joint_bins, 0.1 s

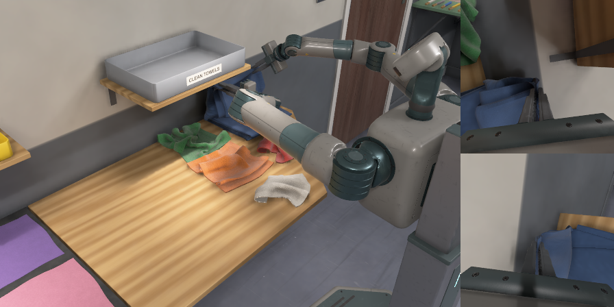R joints 94 30 -93 68 -118 48 -48, 947 -218 192, 77 10 -63, -63 -9 -78, 7. L joints 93 1 -121 70 6 -75 28, 918 -11 183, 99 14 0, 0 -1 100, 8. Torso joints 612. Base. Camera -446 1063 1015, 64 -53 -56, -63 -77 0

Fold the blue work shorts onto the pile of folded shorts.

126 133 128 138 121 129 136 10 129 130 130 136 134 126 125 13 128 128 128 128
